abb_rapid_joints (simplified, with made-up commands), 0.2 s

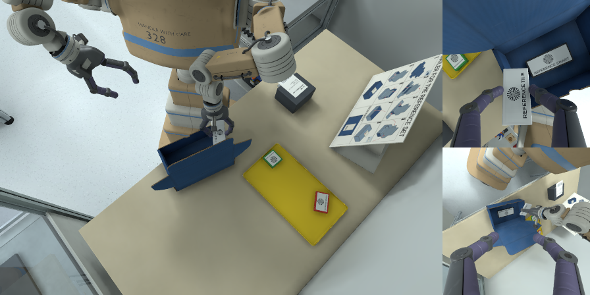R joints 139 17 -102 77 -69 60 56, 377 -59 1229, -7 48 -87, -40 79 47, 60, tips 0 -39 146, 0 38 147. L joints 117 13 -116 127 -70 0 -58, 335 184 921, 19 13 -97, 22 -97 -8, 42, tips 0 29 146, 0 -29 146. Torso joints 490. Base. Camera 755 271 1860, -36 -7 -93, -16 99 -1
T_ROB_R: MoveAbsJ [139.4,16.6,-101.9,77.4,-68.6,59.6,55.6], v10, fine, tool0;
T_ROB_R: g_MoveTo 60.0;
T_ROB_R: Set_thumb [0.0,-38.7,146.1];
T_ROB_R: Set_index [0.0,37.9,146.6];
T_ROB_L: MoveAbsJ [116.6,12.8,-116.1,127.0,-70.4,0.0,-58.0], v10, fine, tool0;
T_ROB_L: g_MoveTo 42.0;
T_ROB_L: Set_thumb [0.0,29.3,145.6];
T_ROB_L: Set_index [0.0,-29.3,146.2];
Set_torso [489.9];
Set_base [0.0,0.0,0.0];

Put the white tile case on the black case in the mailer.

T_ROB_R: MoveAbsJ [139.3,16.7,-101.8,77.5,-68.6,59.5,55.6], v10, fine, tool0;
T_ROB_R: g_MoveTo 59.9;
T_ROB_R: Set_thumb [0.0,-39.2,145.9];
T_ROB_R: Set_index [0.0,38.6,146.5];
T_ROB_L: MoveAbsJ [114.0,3.1,-117.8,122.4,-71.8,-15.2,-55.1], v400, fine, tool0;
T_ROB_L: g_MoveTo 27.5;
T_ROB_L: Set_thumb [0.0,12.1,140.7];
T_ROB_L: Set_index [0.0,-5.1,139.1];
